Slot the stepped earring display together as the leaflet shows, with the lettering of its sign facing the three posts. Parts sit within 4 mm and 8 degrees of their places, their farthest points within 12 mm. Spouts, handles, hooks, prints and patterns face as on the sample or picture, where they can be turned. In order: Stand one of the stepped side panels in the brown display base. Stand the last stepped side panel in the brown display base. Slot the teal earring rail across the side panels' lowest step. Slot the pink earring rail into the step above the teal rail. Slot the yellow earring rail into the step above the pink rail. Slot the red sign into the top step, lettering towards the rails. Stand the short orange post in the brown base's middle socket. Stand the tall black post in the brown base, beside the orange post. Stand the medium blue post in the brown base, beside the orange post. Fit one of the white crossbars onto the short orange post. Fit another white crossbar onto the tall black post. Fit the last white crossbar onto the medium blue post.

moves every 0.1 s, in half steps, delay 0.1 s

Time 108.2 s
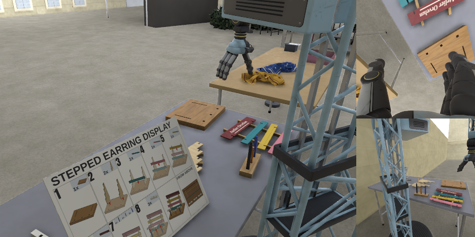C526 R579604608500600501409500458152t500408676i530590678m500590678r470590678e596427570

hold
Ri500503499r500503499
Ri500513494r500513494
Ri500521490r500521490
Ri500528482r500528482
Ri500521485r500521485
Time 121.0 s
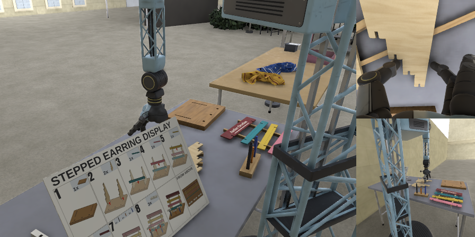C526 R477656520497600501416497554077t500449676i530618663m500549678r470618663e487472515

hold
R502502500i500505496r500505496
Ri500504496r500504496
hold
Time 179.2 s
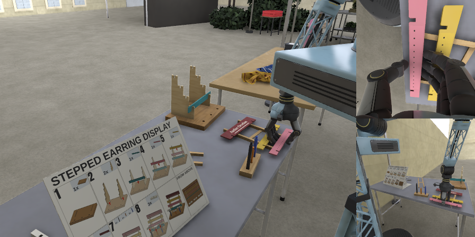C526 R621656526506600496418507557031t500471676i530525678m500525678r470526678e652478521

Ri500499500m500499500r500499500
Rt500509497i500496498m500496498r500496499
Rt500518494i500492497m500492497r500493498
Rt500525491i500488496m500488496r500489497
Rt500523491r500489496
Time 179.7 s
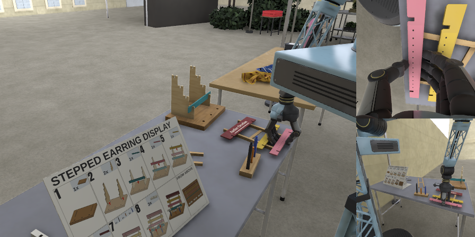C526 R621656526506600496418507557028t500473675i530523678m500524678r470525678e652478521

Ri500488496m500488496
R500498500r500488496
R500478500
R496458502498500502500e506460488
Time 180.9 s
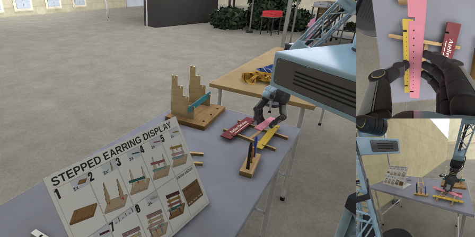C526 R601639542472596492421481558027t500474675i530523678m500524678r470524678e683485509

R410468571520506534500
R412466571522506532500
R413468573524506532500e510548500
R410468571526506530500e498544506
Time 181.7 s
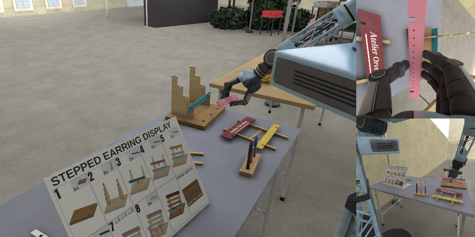C526 R562624574435572524443433547027t500474675i530523678m500524678r470524678e682501512

R410470571532504528500
R408472569532502528500
R410472569532502526500e446556524
R422474561528502524500e448548520
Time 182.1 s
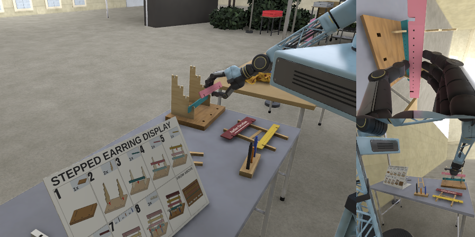C526 R542617589423551539459414531027t500474675i530523678m500524678r470524678e672511517

R430480550524502520500e456552514
R452494534516500514500
R474510518508500506500
R486516508
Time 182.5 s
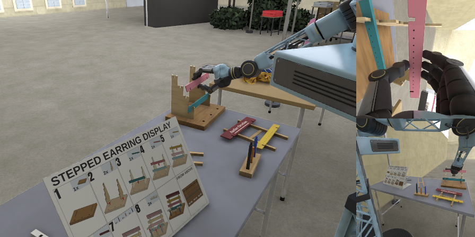C526 R530613599418535545470406518027t500474675i530523678m500524678r470524678e665520519

R488520502
R490522502
R492520504
R496512502
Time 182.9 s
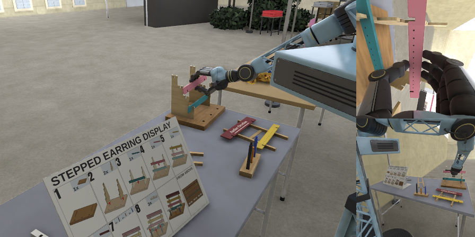C526 R527618600418535546470406517027t500474675i530523678m500524678r470524678e662524520

R498504500
hold
R500500500
hold
hold
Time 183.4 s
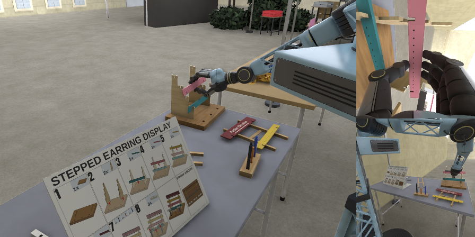C526 R527619600418535546470406517027t500474675i530523678m500524678r470524678e662525520

R500510500500502504500
R500522500500502506500
R500526498
R500518500500500502500
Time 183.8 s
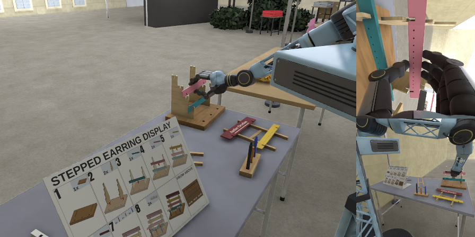C526 R527622600418532546473405518027t500474675i530523678m500524678r470524678e661529520

R500516500
R500518498e500518496
hold
hold
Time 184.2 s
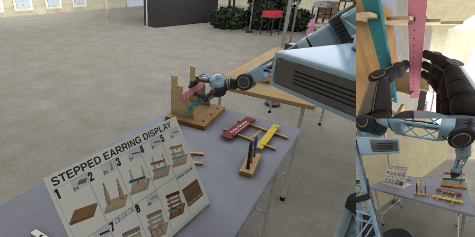C526 R527625600417532546473405518027t500474675i530523678m500524678r470525678e661532519

hold
R500500500
Rt500516495i500490497m500490497r500491497
Rt500505498i500497499m500497499r500497499
R500500500498500498500t500499500i500501500m500501500r500501500
hold
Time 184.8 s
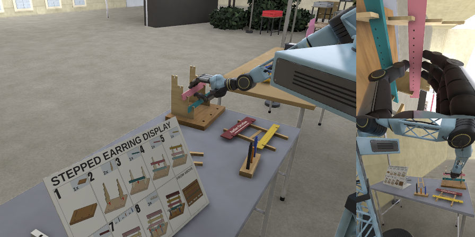C526 R527625600418532546473405518028t500473675i530524678m500524678r470525678e660531519

R498498500498500496500i500501500m500501500r500501500
R498500502496500494500t500499500i500501500m500501500r500501500
R496500502496500492500t500498500i500503500m500503500r500503500
R496500502494500490500t500497500
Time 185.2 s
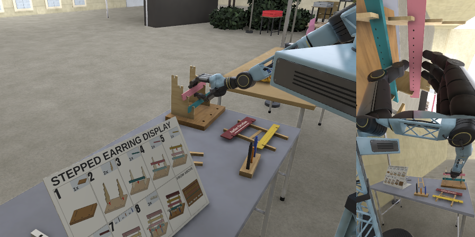C526 R527625601419536546470407520032t500471675i530525678m500526678r470527678e659528520

R496498500494500488500
R498498500494500490500
R500498498496500492500t500500499
R506494498494498484500t500501500i500501500m500501500
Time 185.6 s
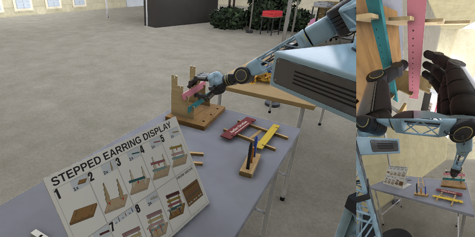C526 R526626600422544544463410524036t500469675i530528678m500528678r470529678e657522522

R510488494488498476500i500502500
R512482494484498468500t500500501
R510482494482498464500t500499501
R508482496482498466500
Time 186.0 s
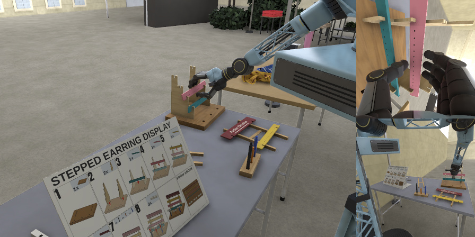C526 R529623599431561538447421530037t500469675i530529678m500529678r470529678e645500526

R506488498484500470500
R504492500490500478500
hold
hold
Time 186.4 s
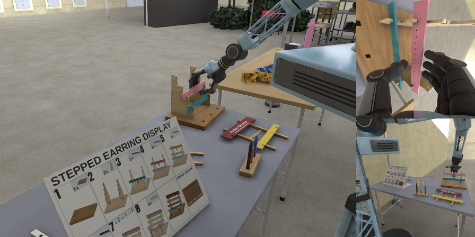C526 R530621599443576532434435537038t500469676i530530678m500529678r470529678e636489527

hold
R500498500
hold
hold
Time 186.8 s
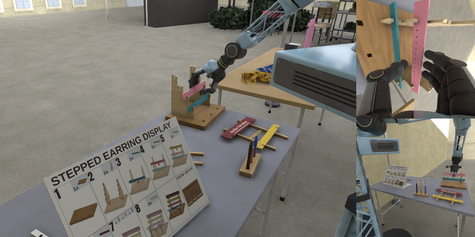C526 R530621599443576532433435537038t500469676i530530678m500529678r470529678e636489527

R502508500
R502514498
R504514496498502500500
R506508496
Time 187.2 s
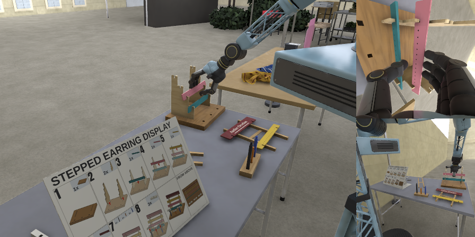C526 R530623599443576532434435537038t500469676i530530678m500530678r470530678e636490527

R508510496
R506512496500500498500i500498499
R504516496m500497499r500497500
R500518498i500496499
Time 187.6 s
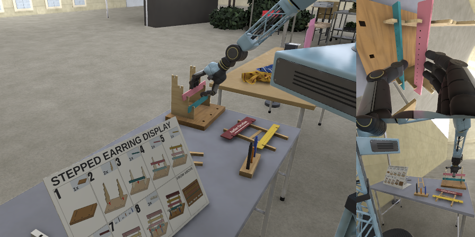C526 R531624598443576532434435538040t500468676i530532678m500532679r470532678e635490527

R502522498m500495499r500495499
R502524498498500496500i500495499
R502524498i500494499m500494499r500494499
Rr500494500
